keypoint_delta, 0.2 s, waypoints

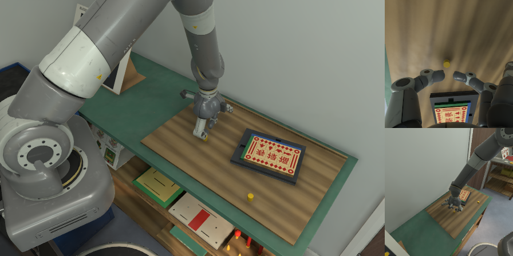R 54 745 781, 4 100 5, 50 -6 86, 16, tips 0 -21 158, 30 124 157, 0 19 160, -30 125 157. Camera 805, 0 68 73, 100 0 0

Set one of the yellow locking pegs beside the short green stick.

R492504501502499505497499497t500500500i500499501m500500499r500500500
